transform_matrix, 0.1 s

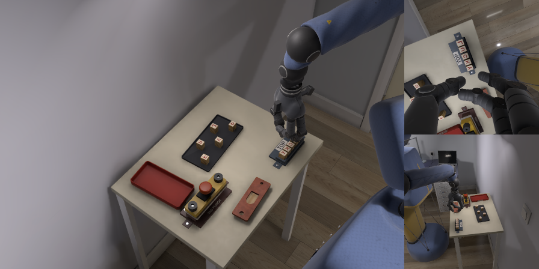R 552 -173 146, -5 1 -100, -100 8 6, 6, tips 0 -24 177, 15 23 178, -15 -15 154. Camera -121 514 1294, 55 -32 -77, -53 -85 -3
matrix: -0.080 -0.995 -0.055 0.552 -0.997 0.079 0.015 -0.173 -0.011 0.056 -0.998 0.146; gripper: 0.006; thumb: 0.000 -0.024 0.177; index: 0.015 0.023 0.178; middle: -0.015 -0.015 0.154

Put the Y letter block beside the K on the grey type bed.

done
